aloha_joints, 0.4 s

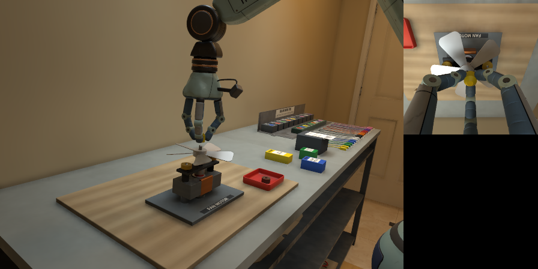R joints -18 20 96 -2 58 -41, 466 151 184, -1 0 -100, 49 87 0, 17, tips 0 -17 146, 14 8 146, -14 8 146. Torso joints 286. Base. Camera 44 697 353, 59 -77 -24, -78 -62 7
[-0.315, 0.344, 1.679, -0.042, 1.007, -0.719, 0.12, 0.000, -0.017, 0.146, 0.014, 0.008, 0.146, -0.014, 0.008, 0.146, 0.286, 0.000, 0.000, 0.000]

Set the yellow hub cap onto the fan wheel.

[-0.299, 0.350, 1.678, -0.047, 1.000, -0.732, 0.01, 0.000, -0.009, 0.142, 0.005, 0.001, 0.141, -0.003, 0.002, 0.141, 0.286, 0.000, 0.000, 0.000]
